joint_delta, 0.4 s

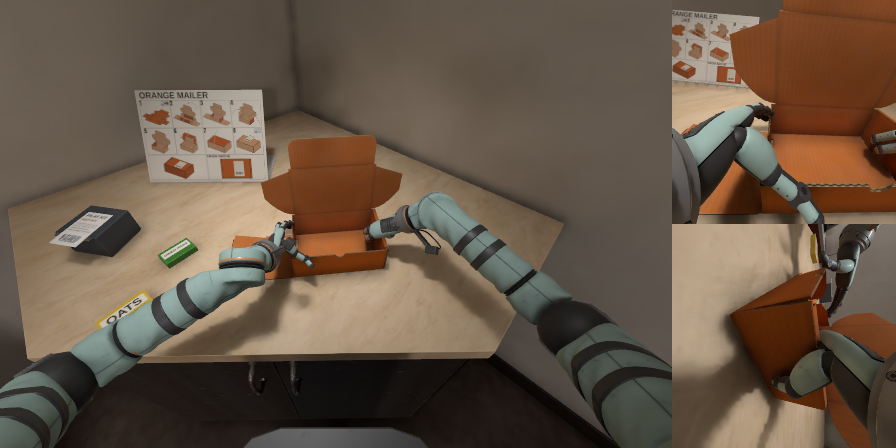R joints 47 32 -35 77 91 -66 -59, 580 -107 27, 51 4 -86, -8 100 0, 6, tips 10 29 103, 17 50 104, 2 46 107. L joints 33 38 -42 112 29 -67 126, 518 77 69, 33 -68 -65, -90 -43 -1, 81, tips 13 31 89, 17 -110 90, 4 -111 90. Torso joints 319. Base. Head 0 41. Camera 98 0 543, 72 0 -69, 0 -100 0

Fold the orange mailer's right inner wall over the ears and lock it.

R496485498468497511475494t504512497i500498499m502487495 L508500498484525507496500t500499500i490508504m500500500 T499 B500500500
